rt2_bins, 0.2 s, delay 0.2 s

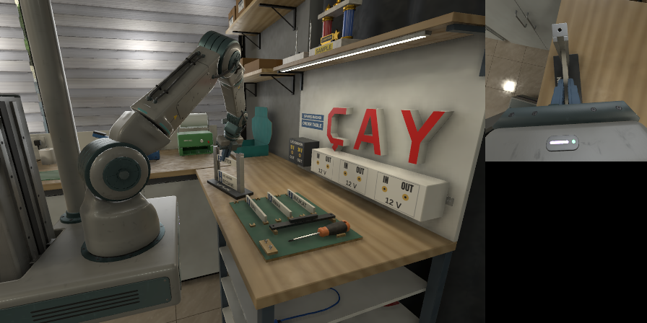R 389 532 1026, -17 46 -87, 94 34 -1, 7. Base. Camera 193 -513 1285, 25 93 -25, 96 -27 -2

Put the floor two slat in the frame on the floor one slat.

0 128 128 116 128 128 128 255 128 128 128
